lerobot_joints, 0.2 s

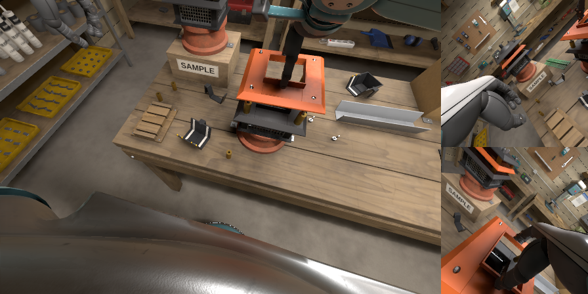R joints 112 20 -87 106 65 -92 84, 532 -34 264, 0 -2 -100, 100 0 0, 85, tips 15 -1 125, 24 100 126, 7 98 125. L joints 9 85 34 128 83 -81 32, 440 378 321, 10 -1 -99, -99 9 -10, 21, tips 15 -29 125, 24 -65 126, 7 -65 125. Torso joints 221. Base. Camera 167 18 515, 45 13 -88, 27 -96 0
{"right_j1.pos": 112.5, "right_j2.pos": 20.4, "right_j3.pos": -86.6, "right_j4.pos": 105.5, "right_j5.pos": 64.8, "right_j6.pos": -91.9, "right_j7.pos": 83.6, "right_grip.pos": 89, "right_thumb_x.pos": 14.8, "right_thumb_y.pos": -1.1, "right_thumb_z.pos": 125.1, "right_index_x.pos": 24.1, "right_index_y.pos": 99.9, "right_index_z.pos": 126.2, "right_middle_x.pos": 6.8, "right_middle_y.pos": 97.9, "right_middle_z.pos": 124.9, "left_j1.pos": 9.3, "left_j2.pos": 85.0, "left_j3.pos": 34.3, "left_j4.pos": 128.4, "left_j5.pos": 83.1, "left_j6.pos": -81.4, "left_j7.pos": 31.6, "left_grip.pos": 22, "left_thumb_x.pos": 15.2, "left_thumb_y.pos": -28.5, "left_thumb_z.pos": 124.6, "left_index_x.pos": 23.8, "left_index_y.pos": -64.9, "left_index_z.pos": 125.7, "left_middle_x.pos": 6.6, "left_middle_y.pos": -64.5, "left_middle_z.pos": 125.3, "t1.pos": 221.0, "forward.pos": 0.0, "left.pos": 0.0, "turn_left.pos": 0.0}

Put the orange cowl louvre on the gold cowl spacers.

{"right_j1.pos": 110.3, "right_j2.pos": 20.7, "right_j3.pos": -88.5, "right_j4.pos": 106.7, "right_j5.pos": 62.2, "right_j6.pos": -90.5, "right_j7.pos": 85.3, "right_grip.pos": 73, "right_thumb_x.pos": 16.0, "right_thumb_y.pos": 31.5, "right_thumb_z.pos": 124.0, "right_index_x.pos": 22.7, "right_index_y.pos": 86.1, "right_index_z.pos": 128.5, "right_middle_x.pos": 6.4, "right_middle_y.pos": 79.0, "right_middle_z.pos": 123.9, "left_j1.pos": 9.3, "left_j2.pos": 85.0, "left_j3.pos": 34.4, "left_j4.pos": 128.4, "left_j5.pos": 83.2, "left_j6.pos": -81.5, "left_j7.pos": 31.6, "left_grip.pos": 23, "left_thumb_x.pos": 15.2, "left_thumb_y.pos": -29.0, "left_thumb_z.pos": 124.6, "left_index_x.pos": 24.0, "left_index_y.pos": -64.9, "left_index_z.pos": 125.7, "left_middle_x.pos": 6.5, "left_middle_y.pos": -64.6, "left_middle_z.pos": 125.3, "t1.pos": 220.4, "forward.pos": 0.2, "left.pos": -0.1, "turn_left.pos": 0.0}
